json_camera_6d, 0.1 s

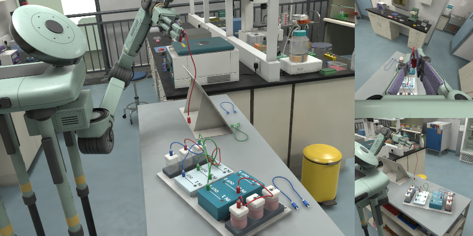R 9 -296 1133, 44 65 -62, -86 10 -50, 11. Base. Camera 750, -8 -91 -41
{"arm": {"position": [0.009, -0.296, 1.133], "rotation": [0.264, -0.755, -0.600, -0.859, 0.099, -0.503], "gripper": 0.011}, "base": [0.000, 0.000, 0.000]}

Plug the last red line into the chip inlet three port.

{"arm": {"position": [0.010, -0.296, 1.133], "rotation": [0.263, -0.756, -0.600, -0.858, 0.101, -0.504], "gripper": 0.008}, "base": [-0.003, -0.006, 0.008]}
